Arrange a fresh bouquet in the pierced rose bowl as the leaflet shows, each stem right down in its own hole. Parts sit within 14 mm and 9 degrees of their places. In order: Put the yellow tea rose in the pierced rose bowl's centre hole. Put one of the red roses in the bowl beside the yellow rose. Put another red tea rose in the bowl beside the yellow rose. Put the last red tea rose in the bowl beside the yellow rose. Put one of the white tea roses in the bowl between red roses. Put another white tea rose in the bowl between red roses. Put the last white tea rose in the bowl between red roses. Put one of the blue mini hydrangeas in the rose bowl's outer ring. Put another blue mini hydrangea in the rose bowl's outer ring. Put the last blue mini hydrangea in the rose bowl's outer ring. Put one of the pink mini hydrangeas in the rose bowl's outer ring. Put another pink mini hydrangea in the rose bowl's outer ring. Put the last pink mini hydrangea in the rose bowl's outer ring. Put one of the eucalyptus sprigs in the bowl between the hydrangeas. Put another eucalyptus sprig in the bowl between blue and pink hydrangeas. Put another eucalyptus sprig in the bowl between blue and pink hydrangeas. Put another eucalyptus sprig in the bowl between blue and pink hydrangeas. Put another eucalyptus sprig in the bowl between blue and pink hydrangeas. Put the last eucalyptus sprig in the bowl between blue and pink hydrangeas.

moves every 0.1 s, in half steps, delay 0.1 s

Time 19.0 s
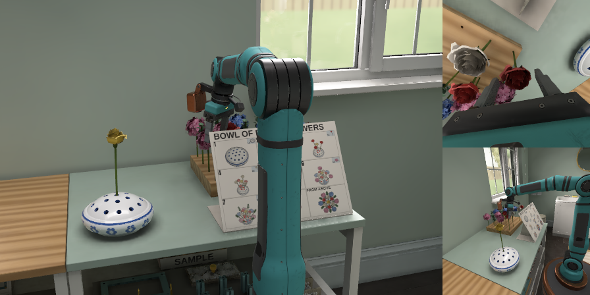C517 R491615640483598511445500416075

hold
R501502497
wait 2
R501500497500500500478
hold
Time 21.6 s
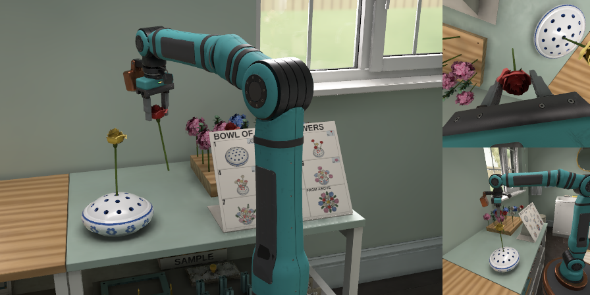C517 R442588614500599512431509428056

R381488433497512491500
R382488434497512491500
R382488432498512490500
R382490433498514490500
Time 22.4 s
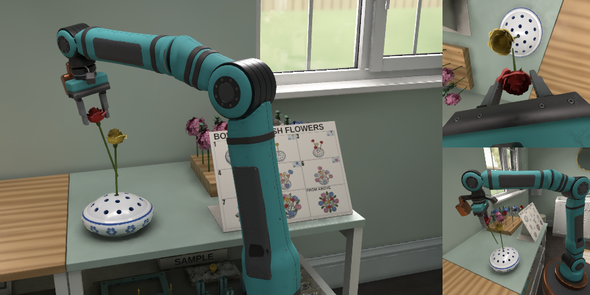C517 R402585593514599509423517439056

R456536463498506496500
R481538475
R497532488
hold
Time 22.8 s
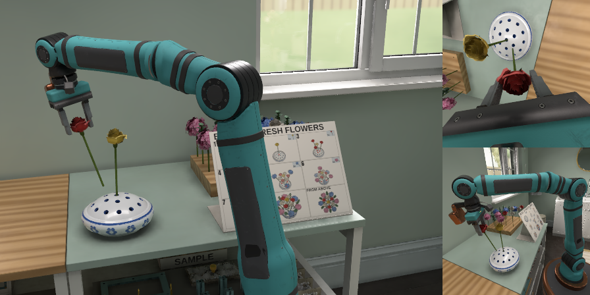C517 R396591588516598508421518441056

hold
hold
R502500497
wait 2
R505512496497502500500
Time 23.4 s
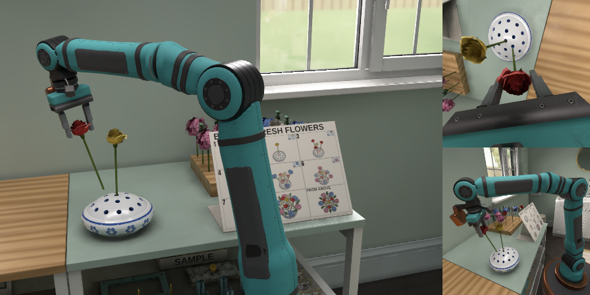C517 R396592587516598508421517441056

R509524494
R514534495497502500500
R515538494
R516546495
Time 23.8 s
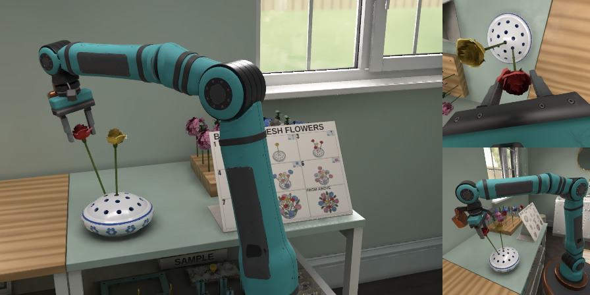C517 R398597587516599506421516441056

R516552495
R516550495
R515542493
R510528493
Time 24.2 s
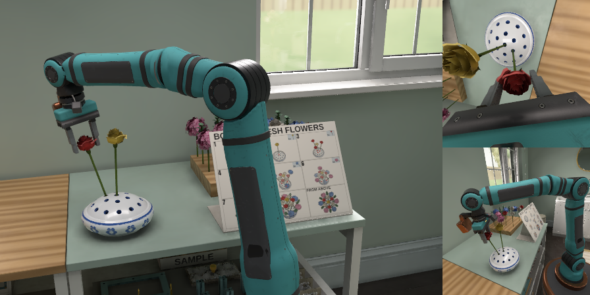C517 R400605587516599506421516441056

R506518495
hold
hold
hold
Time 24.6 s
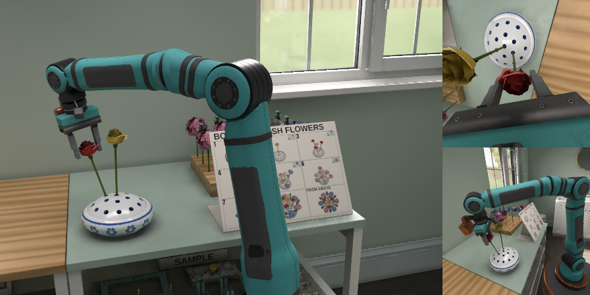C517 R401608586516599506421516441056

R502502497500500500512
hold
hold
hold
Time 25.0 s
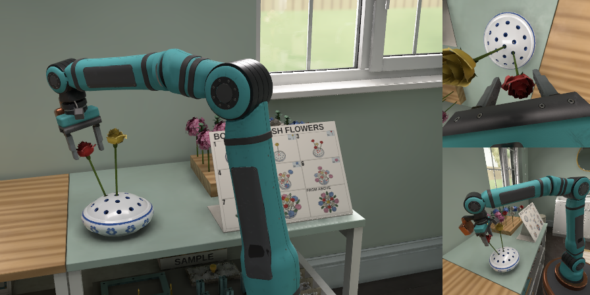C517 R401608586516599506421516441068

R501496498
R496482499
R492464501
R488442503
R493428510499498502500
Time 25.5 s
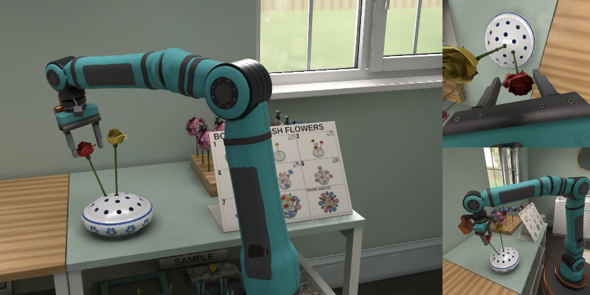C517 R400604587516599506421516441068

R512424521500496503500
R537432537499494504500
R568446553500494507500
R590460567501492508500
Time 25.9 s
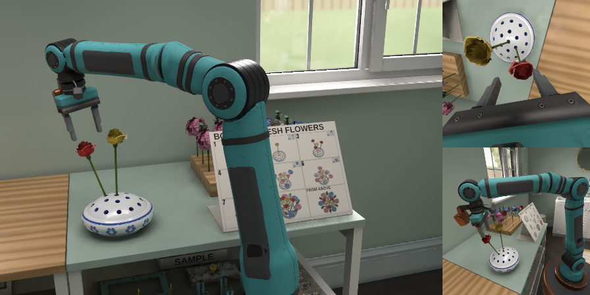C517 R403592591514599506422515439068

R607476574501490508500
R614488575504488508500
R616498577504488508500
R617502576504490508500
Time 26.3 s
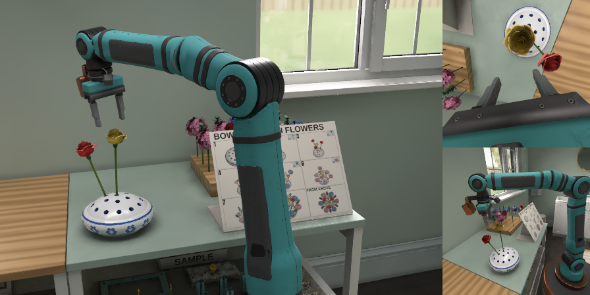C517 R420588604508599507425511435068

R615504575503490508500
R616506575502490507500
R616506575503488508500
R616506575503488508500
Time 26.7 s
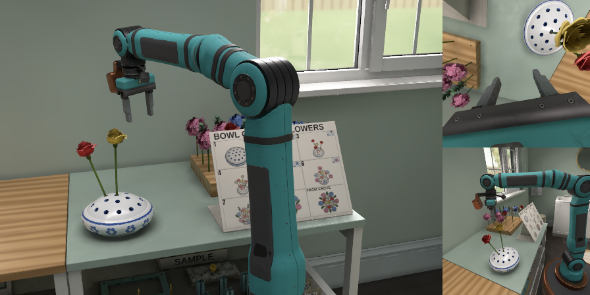C517 R440588617503600508429508430068

R618506577504490507500
R616506576504490507500
R617508577503490506500
R616508575502490509500
